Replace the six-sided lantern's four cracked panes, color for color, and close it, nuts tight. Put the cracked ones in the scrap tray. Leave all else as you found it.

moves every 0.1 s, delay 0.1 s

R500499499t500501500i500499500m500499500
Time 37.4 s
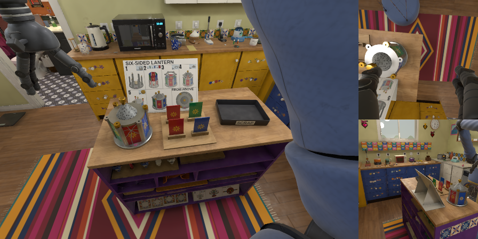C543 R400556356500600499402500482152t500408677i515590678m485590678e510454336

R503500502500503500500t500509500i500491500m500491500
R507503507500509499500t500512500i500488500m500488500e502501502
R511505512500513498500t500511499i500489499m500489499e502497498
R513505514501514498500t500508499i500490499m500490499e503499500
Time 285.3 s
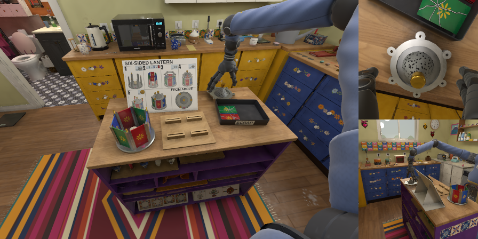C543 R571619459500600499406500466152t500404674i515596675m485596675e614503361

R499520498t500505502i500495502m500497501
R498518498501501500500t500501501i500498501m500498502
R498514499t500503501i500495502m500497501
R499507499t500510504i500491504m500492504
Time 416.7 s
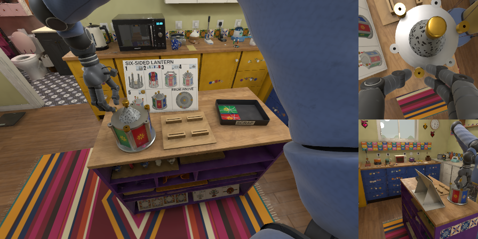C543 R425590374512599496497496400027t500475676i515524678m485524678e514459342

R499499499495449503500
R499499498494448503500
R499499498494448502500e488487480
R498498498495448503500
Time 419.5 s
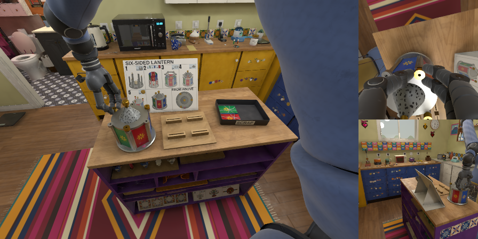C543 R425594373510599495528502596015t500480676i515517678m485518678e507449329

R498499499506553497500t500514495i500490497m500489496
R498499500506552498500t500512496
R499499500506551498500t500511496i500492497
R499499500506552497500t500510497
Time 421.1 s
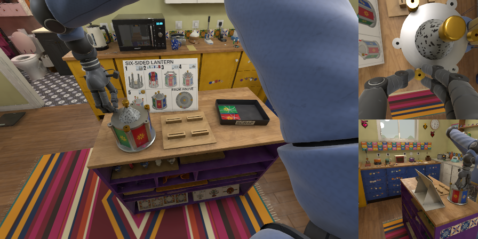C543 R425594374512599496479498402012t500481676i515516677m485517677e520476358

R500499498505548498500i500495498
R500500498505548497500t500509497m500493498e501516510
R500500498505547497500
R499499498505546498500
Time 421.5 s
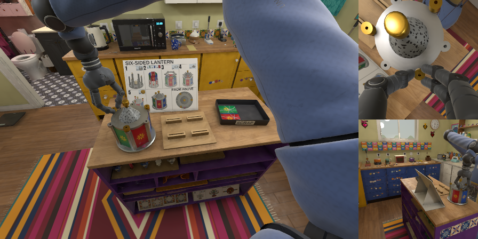C543 R425594374512599495419506442012t500481676i515515677m485517677e522483362

R500499498505543498500i500496499e500509505
R500500498504541498500e498503501
R499500498504541498500e498501500
R499500498504541498500e497497498
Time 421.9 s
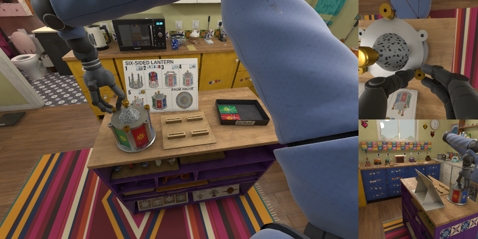C543 R425593373511599494401511505012t500481676i515514677m485517677e523485364

R499500498504541498500t500508497i500499500m500493498
R499500499505541498500t500507497i500501500m500493498e500510505
R500500500505541498500t500506498i500503501e499508504
R500500500503531498500t500505498m500491497e499502501
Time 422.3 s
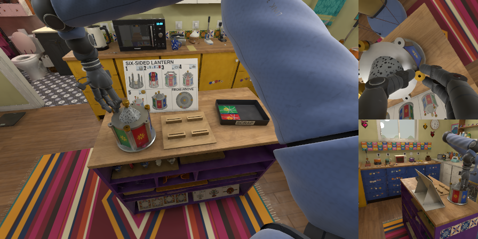C543 R425593373511599495424511564012t500482676i515513676m485519678e523486365

R499500500501515499500i500499500
hold
hold
R501499500i500501500m500493498e500495497
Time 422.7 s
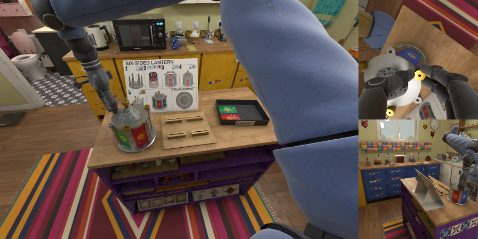C543 R425594373511599494439511578012t500481676i515513676m485519678e523486365

R501496499t500502499m500498499e499488493
R500489499501500500500t500499500m500501500e498481489
R500480500t500497500i500502500m500501500e498473483
R501471499t500496500i500503500m500503500e497464476
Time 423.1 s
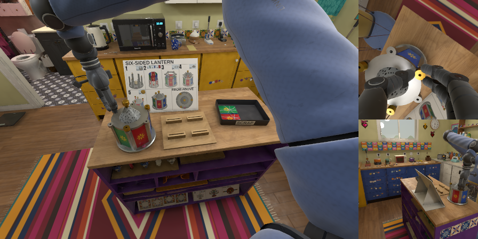C543 R425591372511599495439511578014t500481676i515515677m485520678e522477359

R502466498500499500500t500490501i500512501m500510500e499460472
R510461497500496501500t500489501i500515501m500511500e513464477
R522460497501493503500m500508500e530472485
R534462497501490504500t500495500e546476490
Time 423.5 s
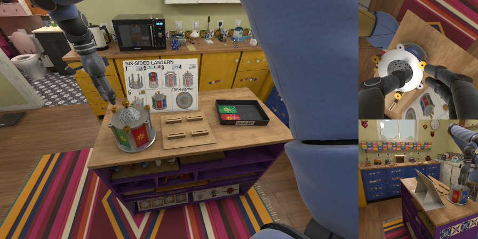C543 R429576372510599496435510576035t500470677i515527678m485529678e529461349

R541467496501488505500i500503500e554480493
R542470495501488505500e556484493
R539473495500488504500e552487492
R529479495500491503500
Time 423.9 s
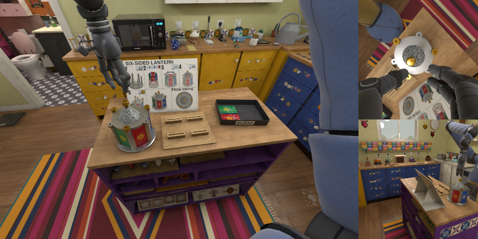C543 R446561371502600499422502563042t500467677i515531678m485531678e554452344

R519485497500494501500
R508492498500497500500
hold
hold
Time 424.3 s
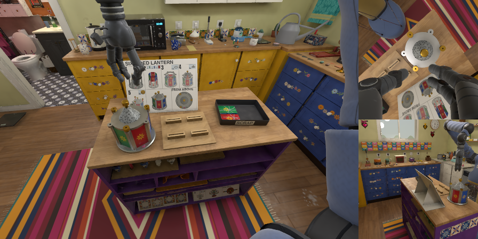C543 R453556370499600499418500557042t500467677i515531678m485531678e561451343

hold
R500499499
hold
hold
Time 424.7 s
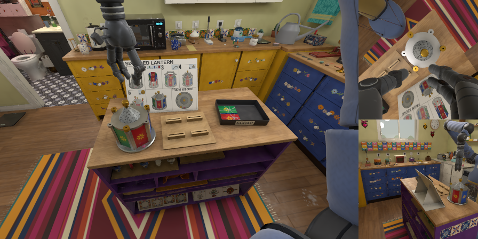C543 R453556370500600499418500557042t500467677i515531678m485531678e561451343

hold
hold
hold
hold
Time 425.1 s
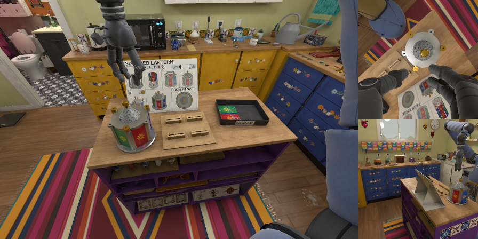C543 R453556370500600499418500557042t500467677i515531678m485531678e561451343

hold
hold
hold
hold
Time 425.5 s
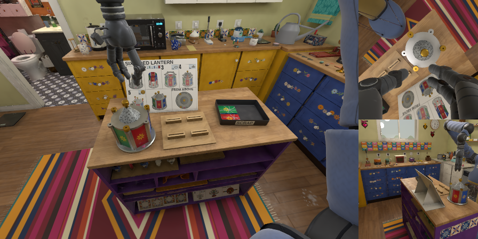C543 R453556370500600499418500557042t500467677i515531678m485531678e561451343

done
